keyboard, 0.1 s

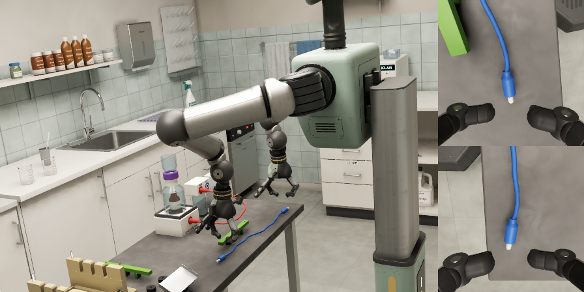R 170 718 1977, 2 100 8, -91 -2 41, 28, tips 0 -23 129, 23 99 132, 0 22 130, -23 102 130. L -64 722 1629, -8 100 -3, 69 4 -73, 27, tips 0 23 129, 23 -102 129, 0 -21 130, -23 -102 129. Base. Camera 792, -3 24 97, 99 11 0

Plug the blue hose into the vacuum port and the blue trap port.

R> f1 w1 x1 L> w1 x1 B 1 0 0.0
